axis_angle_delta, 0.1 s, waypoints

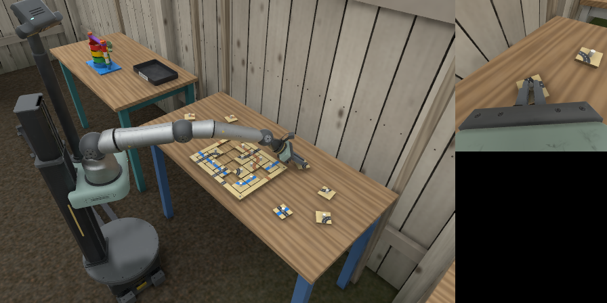R 929 -195 815, 76 -28 -59, -35 -94 -1, 10. Base. Camera 285 -1169 1809, 22 74 -64, 96 -28 0

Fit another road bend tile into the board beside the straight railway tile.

position: -1.0 0.3 4.0; rotation: -0.36 0.16 -0.92 0.2; gripper: 0.0
base: 0.0 0.0 0.0
